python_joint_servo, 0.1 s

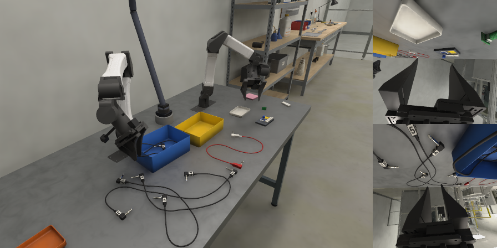R joints -46 -25 127 58 57 -61, 257 -417 970, 59 18 -79, -34 94 -5, 28. L joints -40 6 114 66 39 -96, 334 390 933, 44 -64 -62, 81 59 -3, 75. Camera 826 -844 1474, -55 69 -48, 79 62 -1
right.servo_j([-0.810, -0.437, 2.221, 1.014, 0.987, -1.073])
right.gripper.move(0.028)
left.servo_j([-0.692, 0.097, 1.997, 1.159, 0.678, -1.670])
left.gripper.move(0.075)

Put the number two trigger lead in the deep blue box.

right.servo_j([-0.699, -0.492, 2.161, 1.172, 1.104, -1.041])
